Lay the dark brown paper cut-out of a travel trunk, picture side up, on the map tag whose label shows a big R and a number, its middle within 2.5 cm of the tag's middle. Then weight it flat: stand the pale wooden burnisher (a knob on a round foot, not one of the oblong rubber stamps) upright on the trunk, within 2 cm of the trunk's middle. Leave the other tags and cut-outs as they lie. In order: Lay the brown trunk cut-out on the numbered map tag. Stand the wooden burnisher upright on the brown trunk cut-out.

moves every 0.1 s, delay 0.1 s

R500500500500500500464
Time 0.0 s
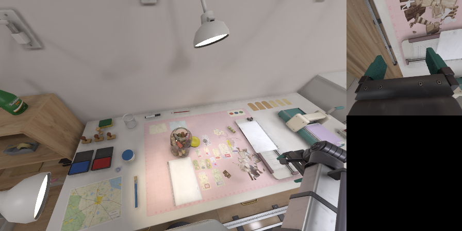C548 R644645296500600500482500598094e625596279

R502500498501496499500
R505500495501489497500
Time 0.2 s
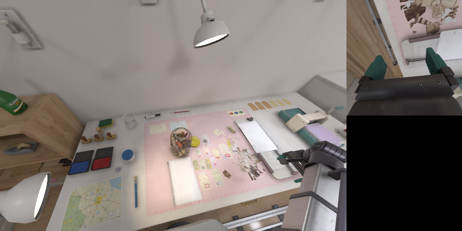C548 R644645296500600500481500598094e625596279

R509500490501480494500
R514499486502470490500
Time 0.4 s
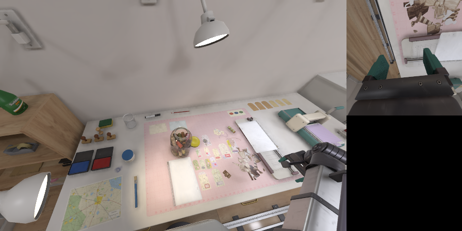C548 R645645294503600501471500596078e625596278

R517498482501463487500
R518497481499460486500
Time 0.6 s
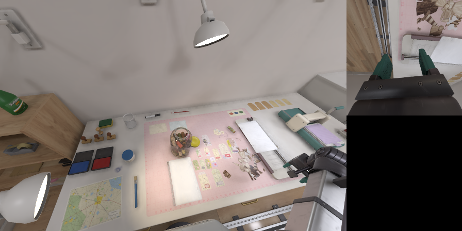C548 R649645291510599504448502586060e625596274

R519496480497459484500
R518494479495459483500
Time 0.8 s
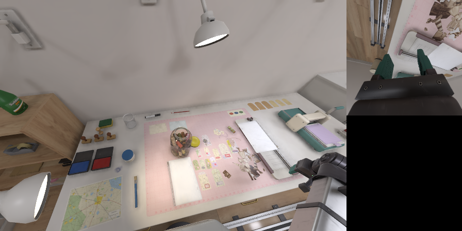C548 R653644287519598508426509566058e624596269

R517493478492459482500
R516492479489460482500
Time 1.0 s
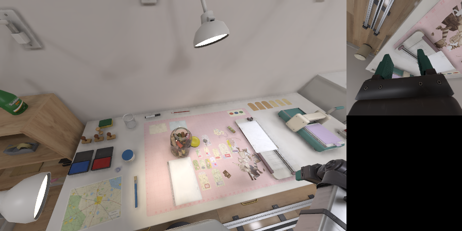C548 R656643282528595511411522540058e623597263

R515492479487461482500
R514491478486462481500
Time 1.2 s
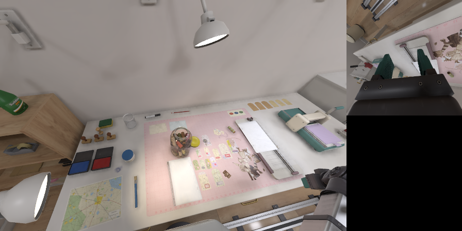C548 R660641278537592513407536510058e622596258

R513489478484462481500
R512488478482464481500
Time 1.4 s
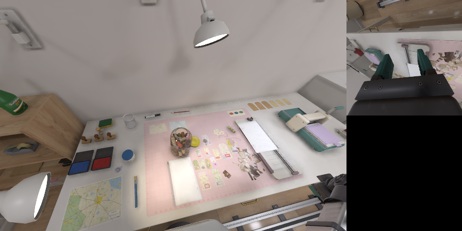C548 R663639273546588515415548480058e620596253

R511487479480466480500
R510487479479466479500
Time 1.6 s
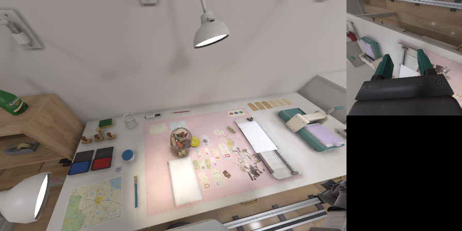C548 R665637268553583516431554452058e619596248

R509486479477467479500
R508486478475469480500
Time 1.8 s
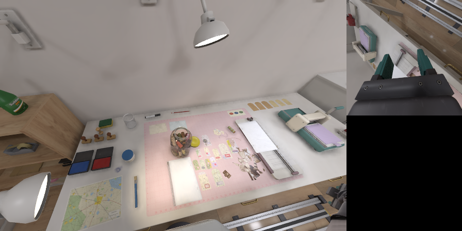C548 R667634264561577518454553428058e616596244

R506485479473470480500
R505484479472472480500
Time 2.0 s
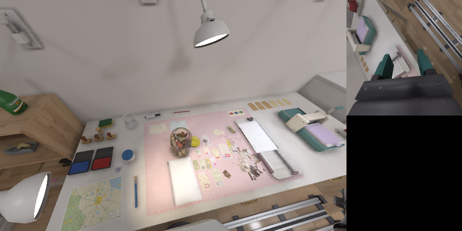C548 R669631259568571518480542412058e614596239

R504485482474476482500
R503487485478481485500
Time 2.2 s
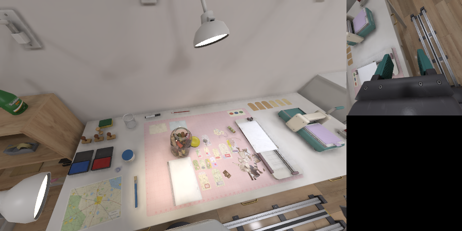C548 R670628255574565519504524403058e612596235

R501491490484487489500
R500494493490492492500
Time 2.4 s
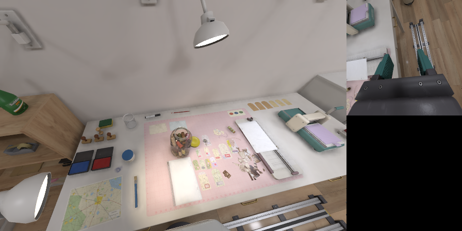C548 R670626252578560519518508402058e610596232

R501497496495496496500
R501499498498498498500
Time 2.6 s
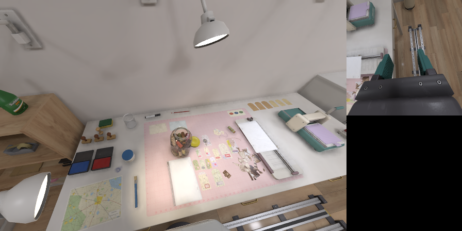C548 R670624251579558520523501403058e609596231

R500499500
hold
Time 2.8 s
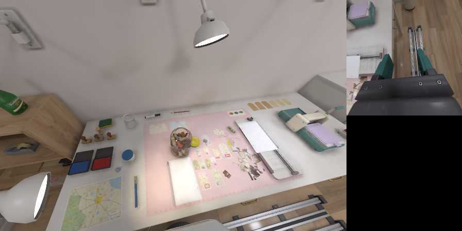C548 R671624251580557520524500403058e609596230

hold
B496500505
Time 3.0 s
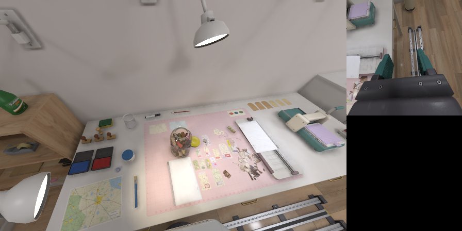C548 R670624251580557520524500403058e609596230

B487500516
B473500532
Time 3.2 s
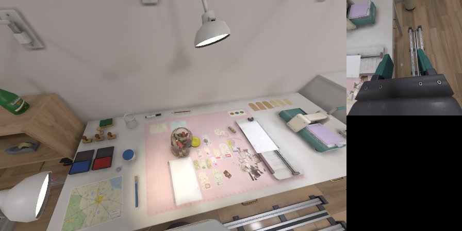C548 R670625251580557520524500403058e609596230

B461500547
B451502559
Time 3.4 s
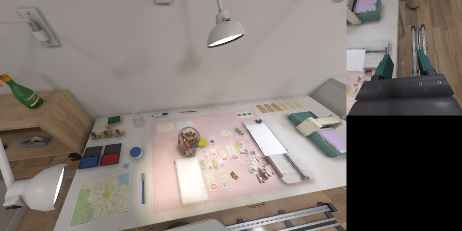C548 R670624251580557520524500403058e611596229

B444505567
B441507571
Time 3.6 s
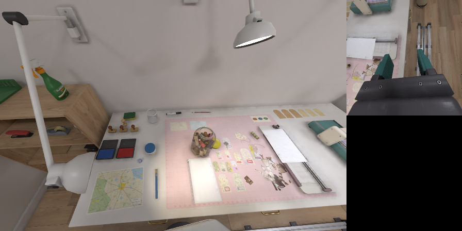C548 R670624251580557520524500403058e613596228

B443510570
B449513564
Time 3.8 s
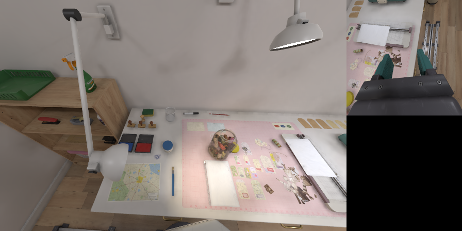C548 R671624251580557520524500403058e613596228

B457513555
B468511542
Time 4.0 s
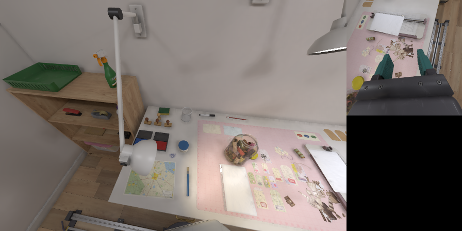C548 R670624251580557520524500403058e612596228

B480508528
B492503512
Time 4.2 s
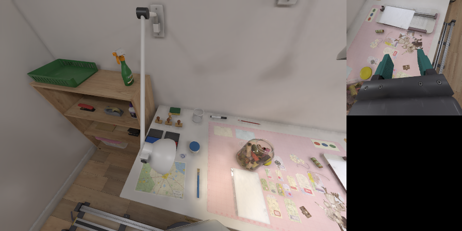C548 R671624251580557520524500403058e611596229

hold
hold
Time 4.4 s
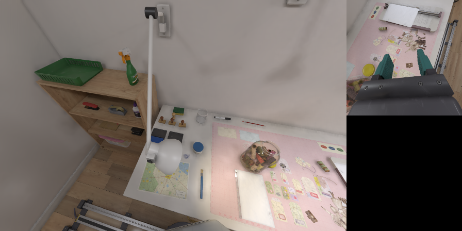C548 R670624251580557520524500403058e609596230

hold
hold
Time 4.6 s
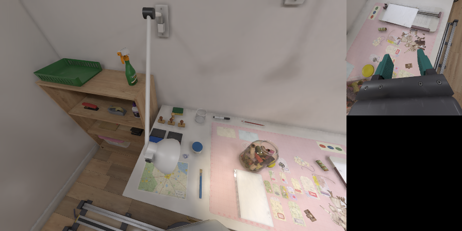C548 R670624251580557520524500403058e609596230

hold
hold
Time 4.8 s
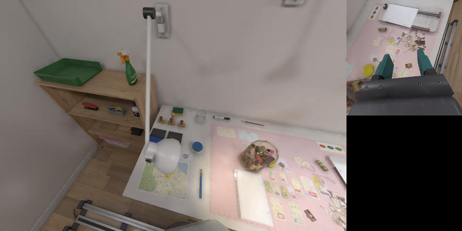C548 R670624251580557520524500403058e609596230

hold
R500504500e500504500
R500510500e500510500
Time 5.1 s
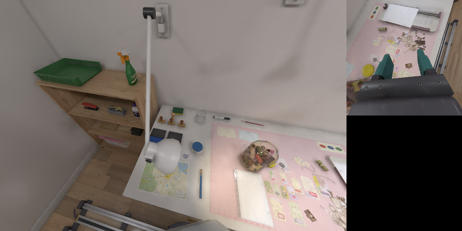C548 R670624251580557520524500403058e609596230

R500518500e500517500
R500524500e501522500
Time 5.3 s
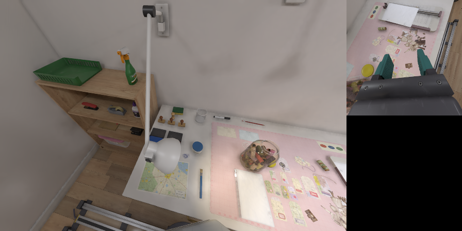C548 R670624251580557520524500403058e609596230

R500529500e502523501
R500530500e502523501
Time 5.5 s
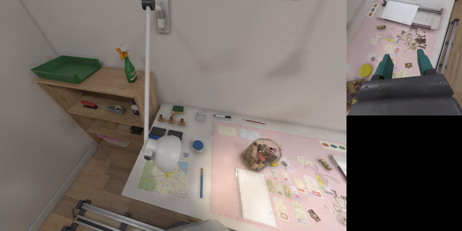C548 R670624251580557520524500403058e609596230

R500526500e501522500
R500526500e500522500
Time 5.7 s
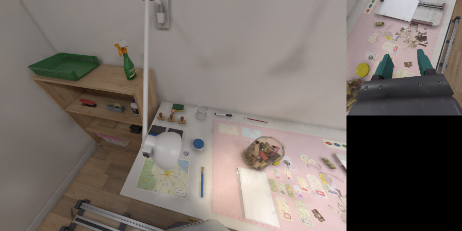C548 R670625251579559520524500403058e609596230

R500525500e500522500
R500526500e501522500
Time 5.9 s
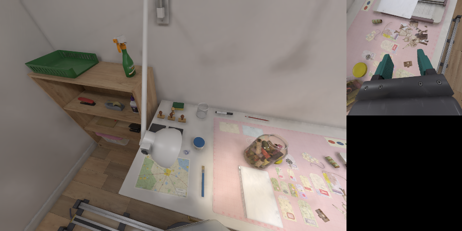C548 R670625251579558520524500403058e609596230

R500526500e500522500
R500525500e500522500
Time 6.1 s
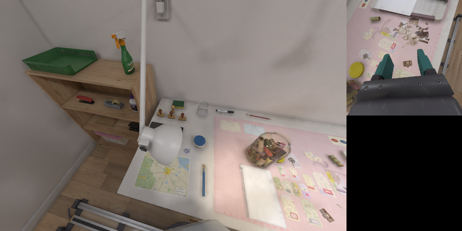C548 R670625251579558520524500403058e609596231

R500522500e499522500
R500516500e498519499
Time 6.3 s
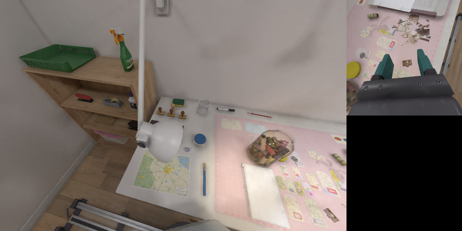C548 R670625251579558520524500403058e609596231

R500508500
hold
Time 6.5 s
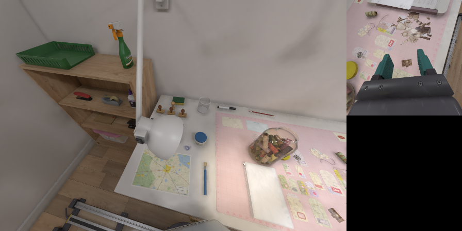C548 R670624251580557520524500403058e609596230

R500500500
R500502500
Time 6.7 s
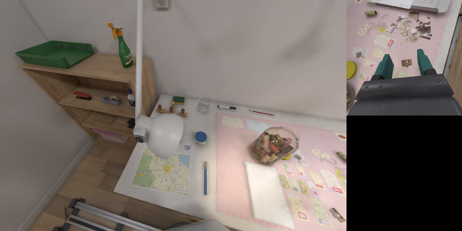C548 R670624251580557520524500403058e609596230

R500503500
R500504500
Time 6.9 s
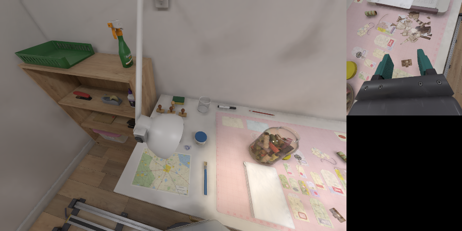C548 R670624251580557520524500403058e609596230

R500504500
R500504500
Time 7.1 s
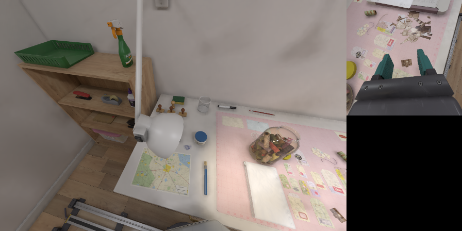C548 R670624251580557520524500403058e609596230

R500504500
R500505500
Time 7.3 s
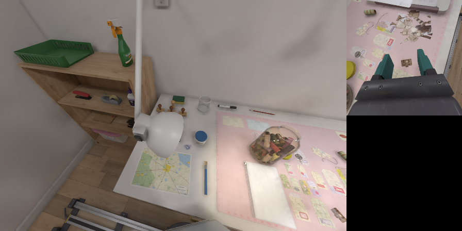C548 R670624251580557520524500403058e609596230

R500505500
R500505500
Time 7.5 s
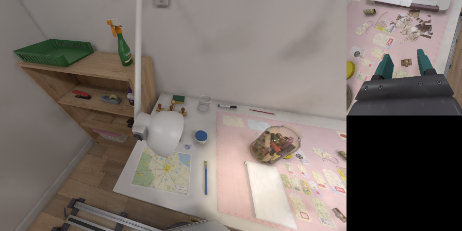C548 R670624251580557520524500403058e609596230

R500504500
R500504500
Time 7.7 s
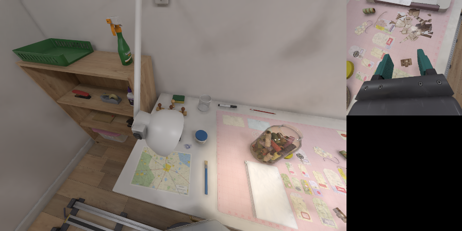C548 R670624251580557520524500403058e609596230

R500503500
R500502500
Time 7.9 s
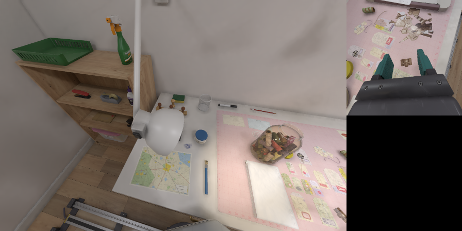C548 R670624251580557520524500403058e609596230

hold
R500501500
